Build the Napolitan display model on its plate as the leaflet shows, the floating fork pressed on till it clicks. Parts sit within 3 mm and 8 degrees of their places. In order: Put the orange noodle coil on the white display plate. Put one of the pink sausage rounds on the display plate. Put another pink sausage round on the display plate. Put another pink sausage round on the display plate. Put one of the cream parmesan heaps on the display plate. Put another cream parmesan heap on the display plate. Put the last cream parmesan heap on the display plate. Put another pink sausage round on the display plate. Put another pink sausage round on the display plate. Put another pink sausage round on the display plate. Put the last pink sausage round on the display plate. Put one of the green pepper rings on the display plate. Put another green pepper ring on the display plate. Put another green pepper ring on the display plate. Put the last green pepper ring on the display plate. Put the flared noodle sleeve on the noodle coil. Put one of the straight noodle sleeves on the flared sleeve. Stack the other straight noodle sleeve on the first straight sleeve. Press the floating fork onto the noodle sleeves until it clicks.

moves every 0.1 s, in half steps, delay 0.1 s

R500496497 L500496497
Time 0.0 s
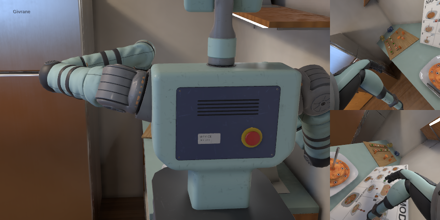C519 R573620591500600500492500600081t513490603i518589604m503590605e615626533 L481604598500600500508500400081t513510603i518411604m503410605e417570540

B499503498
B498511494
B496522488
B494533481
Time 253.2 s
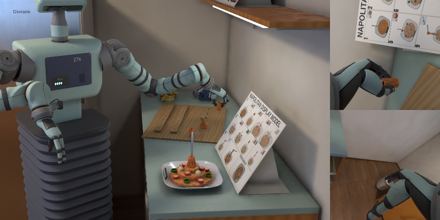C519 R413632539500600500559500419081t513490603i518589604m503590605e327595540 L558641694512588546403500524018t513478605i518447606m504448606e482631726

L463474404499526501500e521508468
L459474405499526501500e521506468
L454474406499528501500
L451474409499528501500
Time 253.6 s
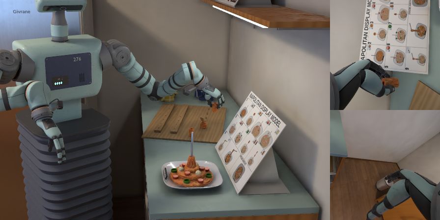C519 R413632539500600500559500419081t513490603i518589604m503590605e327595540 L551636675519588544408500540018t513478605i518447606m504448606e485632720

L451474409499528501500
L451474409499530501500
L451474409499530501500
L449474407499530501500
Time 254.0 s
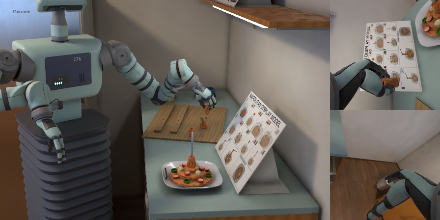C519 R413632539500600500559500419081t513490603i518589604m503590605e327595540 L541631655528588538420500560018t513478605i518447606m504448606e490635709

L449474407499530501500
L452476407500528500500
L455478407500528500500
L458480407499528501500
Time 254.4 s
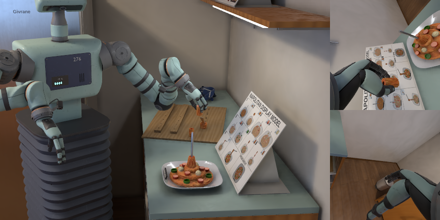C519 R413632539500600500559500419081t513490603i518589604m503590605e327595540 L530626633536588531435500576018t513478605i518447606m504448606e495636693

L463486404499528501500
L471494405499528501500
L478498409499524501500
L487502423499520501500
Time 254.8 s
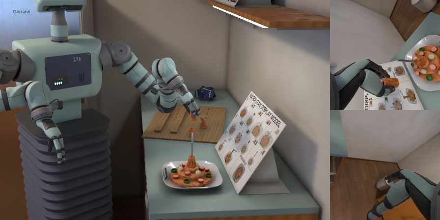C519 R413632539500600500559500419081t513490603i518589604m503590605e327595540 L523624612542588524451499587018t513478605i518447606m504448606e499633678

L493506439497516500500
L497506459497510500500
L500504476497506500500
L501502490
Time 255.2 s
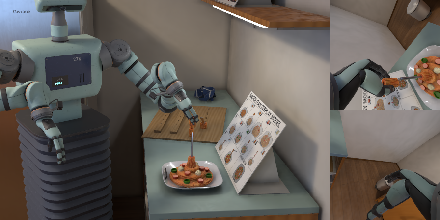C519 R413632539500600500559500419081t513490603i518589604m503590605e326595540 L522625599544588519460499592018t513478605i518447606m504448606e500630670

hold
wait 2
L499496501
hold
hold
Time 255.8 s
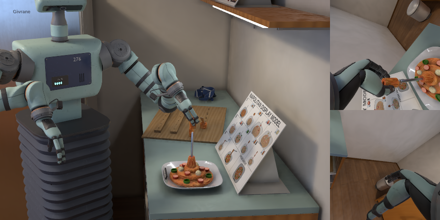C519 R413632539500600500559500419081t513490603i518589604m503590605e326595540 L522626598544588518461500592018t513478605i518447606m504448606e501630670

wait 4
L499498504
hold
hold
hold
L499504501499500504500
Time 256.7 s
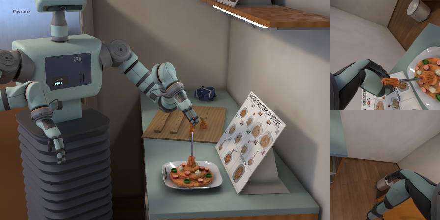C519 R413632539500600500559500419081t513490603i518589604m503590605e326595540 L522626598544588518461500592018t513478605i518447606m504448606e501630670

L499512501496500507500
L499512501
L499510501
L499510501
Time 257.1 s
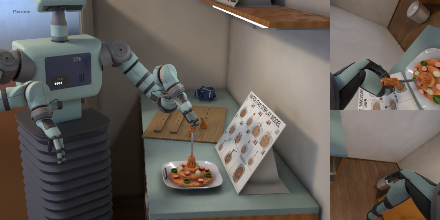C519 R413632539500600500559500419081t513490603i518589604m503590605e326595540 L522628598541590517461500592018t513478605i518447606m504448606e500631672

L497508503
hold
L499498501
hold
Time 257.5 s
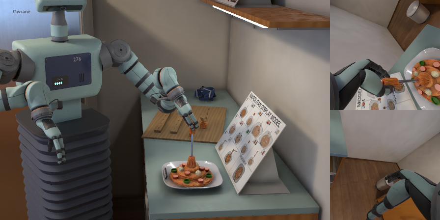C519 R413632539500600500559500419081t513490603i518589604m503590605e326595540 L522631598541590517461501592018t513478605i518447606m504448605e500632673

hold
L500514503
L500534503
L499550501
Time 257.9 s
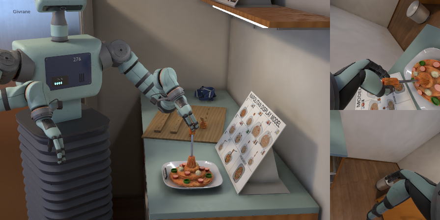C519 R413632539500600500559500419081t513490603i518589604m503590605e326595540 L522632598541590517461500592018t513478605i518447606m504448605e499632674

L497562503
L497562503
L497554503
L497542503
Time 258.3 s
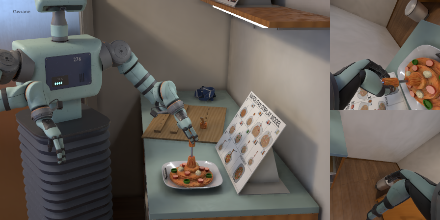C519 R413632539500600500559500419081t513490603i518589604m503590605e326595540 L522647598541590517461500592018t513478605i518447606m504447606e497636681

L499530501
L499520501
L497512503
hold
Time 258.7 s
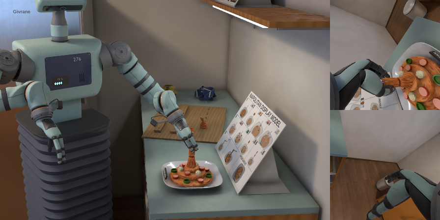C519 R413632539500600500559500419081t513490603i518589604m503590605e326595540 L522653598541590517461500592018t513478605i518447606m504447606e496636682

hold
hold
Lt501497499i500503499m500501499
Lt500501500i500501500m500501500
Li500499500m500499500
